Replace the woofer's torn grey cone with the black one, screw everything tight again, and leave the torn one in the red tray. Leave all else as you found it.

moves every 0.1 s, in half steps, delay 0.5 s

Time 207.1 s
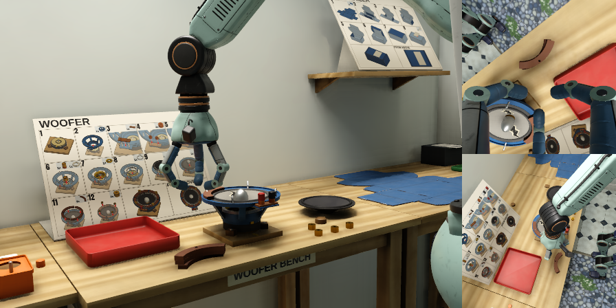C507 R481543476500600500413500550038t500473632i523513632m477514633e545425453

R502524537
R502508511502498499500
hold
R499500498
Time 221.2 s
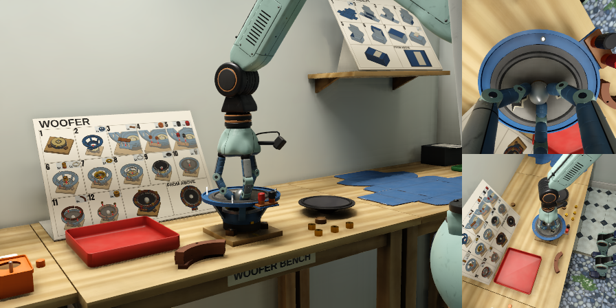C507 R502555504500600500443500418025t500478647i518511647m486513645e551428469

R501500502500402500500
R501500502500426500500
R499500503500464500500
Ri489485492m505493497
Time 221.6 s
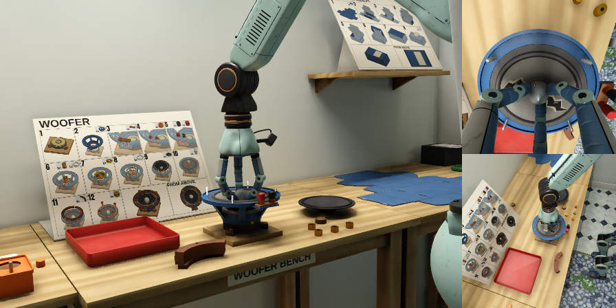C507 R502555504500600500514500401025t500478647i518511646m485512645e551428469

hold
hold
Rt500506498i494493497m502497499
Rt500501500i500500501m501500500
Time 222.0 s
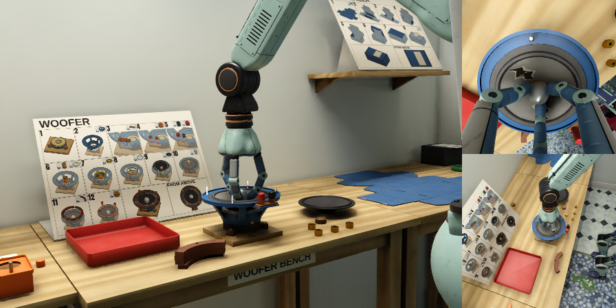C507 R502555504500600500569500427025t500478647i518511646m485512645e551428469

Rt500498500i502501500m498501500
Rt500496500i504501500m497502500
Rt500495500i504501499m496502500
Rm497501500
Ri503501500
Ri502501500m497499501
R500500500500524500500m497499501
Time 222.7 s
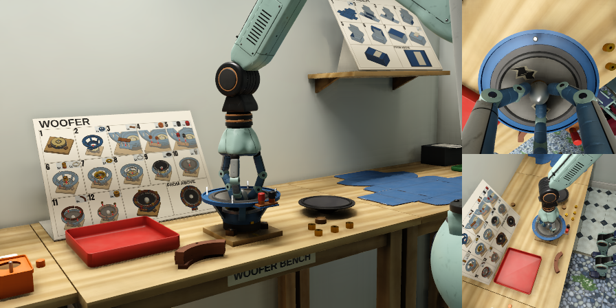C507 R502555504500600500570500428029t500477647i519512647m483513646e551428469

R500500500500566500500m497499501
R500500500500594500500m498500500
R500500500500600500500
R500500500500602500500
R500500500500602500500m499500500
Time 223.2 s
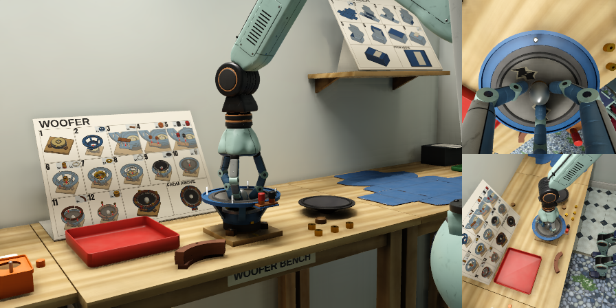C507 R502555504500600500569500428037t500472647i523513647m480514646e551428469

R500500500500604500500
R500500500500604500500
R500500500500602500500
R500500500500604500500
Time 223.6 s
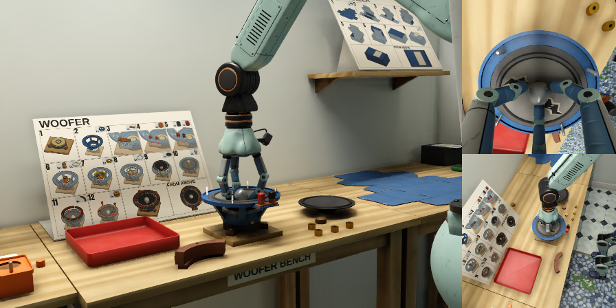C507 R502555504500600500515500401038t500472647i524514647m477514646e551428469

R500500500500604500500
R500500500501602502500
R500500500501602502500
R500500500498602501500
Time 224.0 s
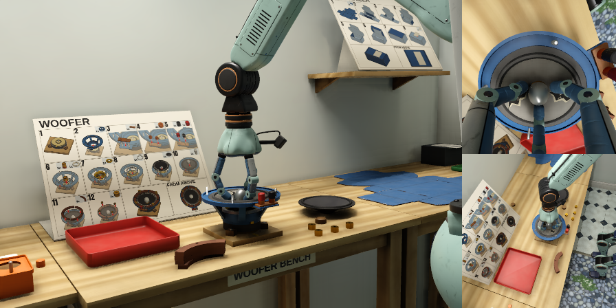C507 R502555504500600500441500419039t500472647i524514647m476514646e551428469

R500500500498604501500
R500500500500602500500
R500500500500602500500
R500500500500604500500
